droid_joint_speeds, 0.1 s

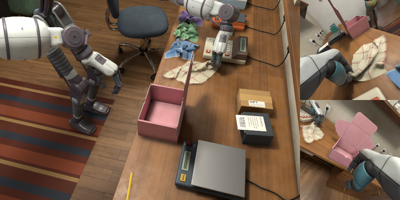R joints -2 90 3 137 38 -53 61, 516 -371 924, 2 -5 -100, 100 7 2, 32, tips 21 32 153, 30 84 154, 5 84 155. L joints 73 21 -39 60 73 -76 -62, 851 118 794, 0 0 -100, -19 98 0, 0, tips 17 -53 151, 30 -65 154, 6 -67 154. Torso joints 475. Base. Camera 1004 -1024 1743, -28 60 -75, 91 42 0

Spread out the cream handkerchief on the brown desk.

[1.19, -0.47, -1.12, -0.09, 0.02, -0.31, -0.21, 0.73, 0.000, 0.000, 0.000, 0.000, 0.000, 0.000, 0.000, 0.000, 0.000, -0.03, -0.02, -0.01, -0.07, 0.00, 0.02, -0.05, 1.00, 0.000, 0.000, 0.000, 0.000, 0.000, 0.000, 0.000, 0.000, 0.000, 0.016, 0.000, 0.000, 0.00]
